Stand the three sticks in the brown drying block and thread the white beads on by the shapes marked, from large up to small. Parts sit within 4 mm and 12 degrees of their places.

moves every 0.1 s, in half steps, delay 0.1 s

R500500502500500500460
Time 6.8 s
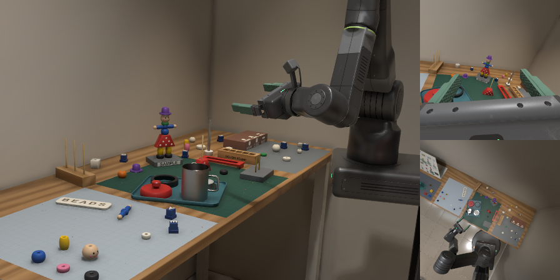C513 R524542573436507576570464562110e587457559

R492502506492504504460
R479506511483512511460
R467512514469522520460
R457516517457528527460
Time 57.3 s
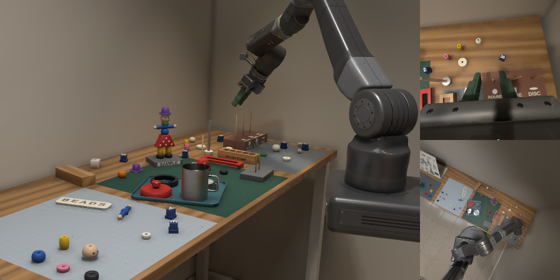C513 R524567713451582530552499585042e571468618

R426454436500488500500
R416476431498486500500
R412490429498486500500
R412498429500488500500
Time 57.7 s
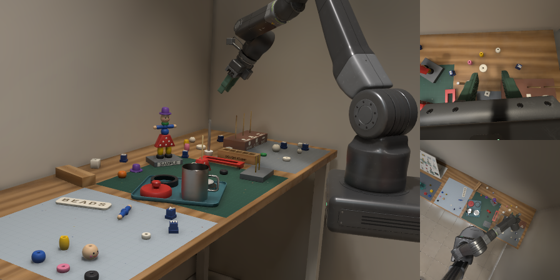C513 R509556700450582526545500589042e567462608

R412500427500488500500
R412498427500486500500
R412496429500486500500
R412498429500488500500
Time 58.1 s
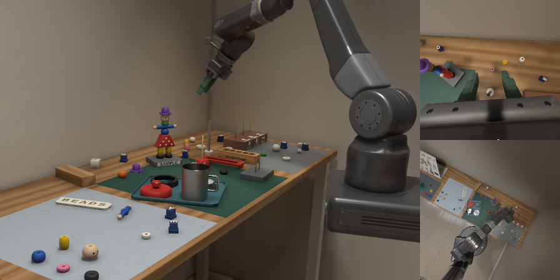C513 R487556683448583520535500594042e557461600

R412498427500488500500
R414498427500486500500
R414498429500488500500
R414498429500488500500
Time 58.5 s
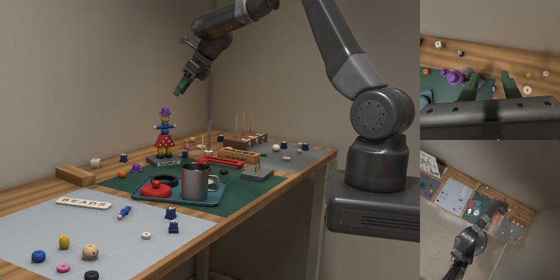C513 R468556668446583515526500596042e549462594

R412498427500488500500
R412496429500488500500
R414498429498488500500
R414502429498490500500
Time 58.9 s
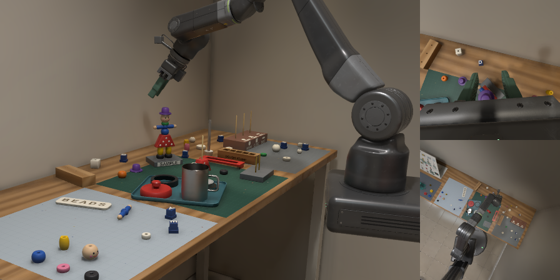C513 R451556655446583511519499598042e542464590

R414508429500490500500
R416522433500490500500
R418538439500490502500
R427560448500492502500
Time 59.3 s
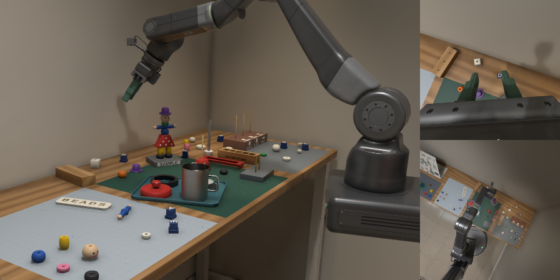C513 R430560638446584506511500599042e529473584

R437576458
R452590471500498500500
R465598480
R479598491
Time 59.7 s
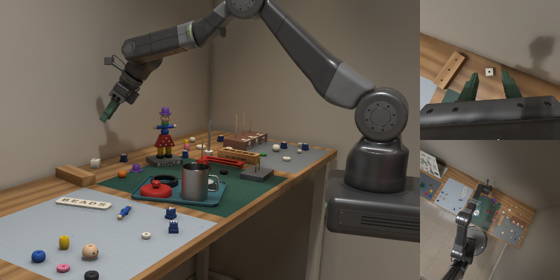C513 R418575631446584504507500600042e520483583

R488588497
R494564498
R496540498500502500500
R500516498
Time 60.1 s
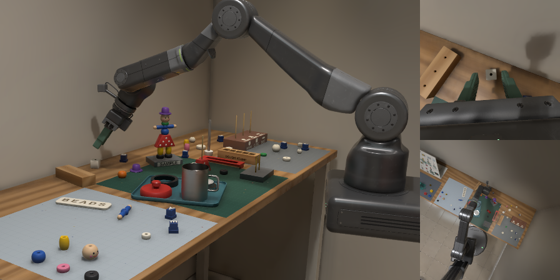C513 R415594630446584504507500600042e513494584

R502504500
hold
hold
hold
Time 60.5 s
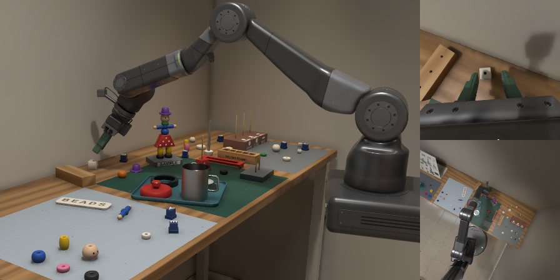C513 R415596630446584504508500600042e512496585

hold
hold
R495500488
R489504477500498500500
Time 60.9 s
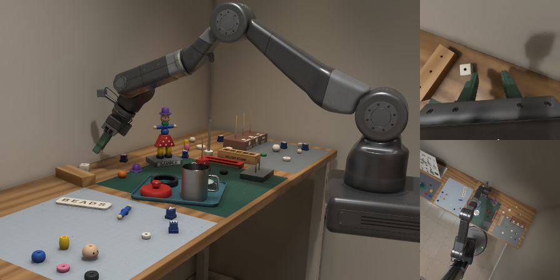C513 R414596630446584504508500600042e512496584

R478508459502496500500
R471512450
R471518452500498502500
R480526463
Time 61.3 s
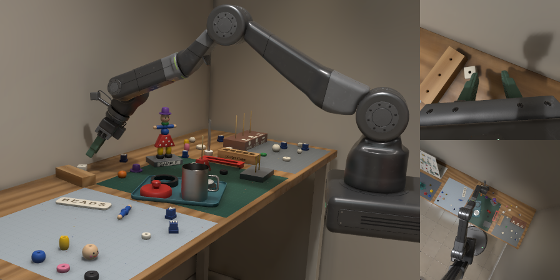C513 R410598622446584504506500600042e510498580

R491532480500498500500
R498532492
R502532500
R500536500
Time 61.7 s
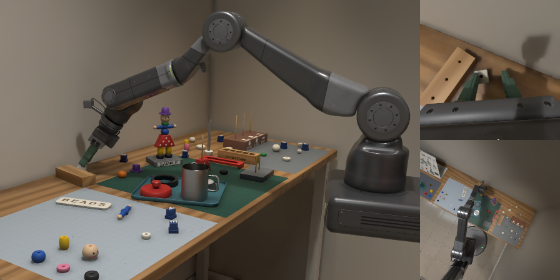C513 R407603617445583503505500600042e507502578

R502536500
hold
R502534500
hold
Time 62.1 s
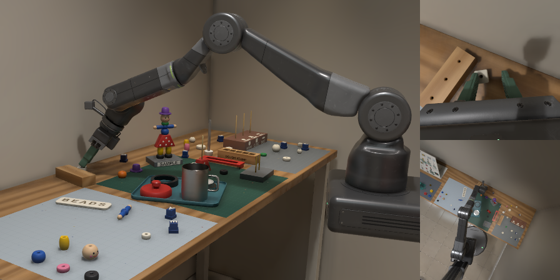C513 R407604617444583502505501600042e507503579

R502530500
R502522500
R502508500
R504488502504498496500
R506468508
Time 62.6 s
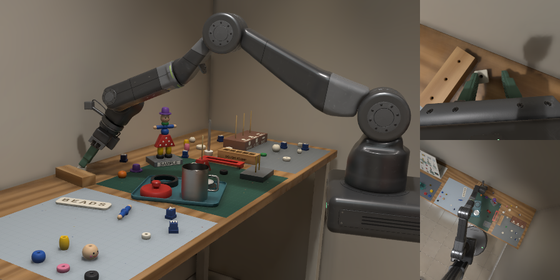C513 R407604617445584502505501600042e507502579

R515458523
R526464535
R524478533500502500500
R515488521
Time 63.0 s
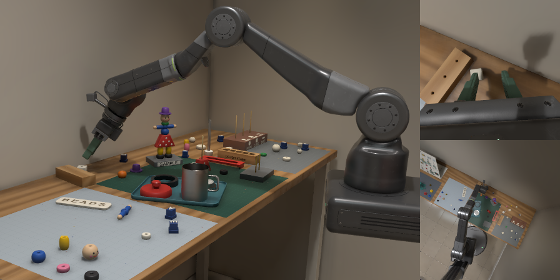C513 R410597623446584503504500600042e510497581

R507494510
hold
hold
R497498486500490506504
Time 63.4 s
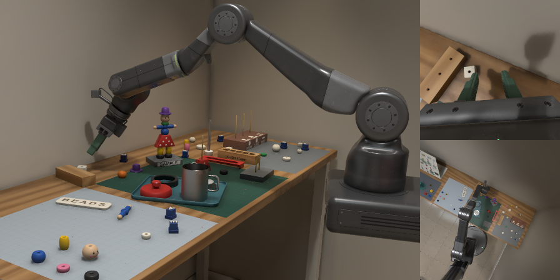C513 R411596625446584503505500600042e511497582

R494498472501480510500
R492496464501472512500
R492496460499468512500
R492496462499472510500
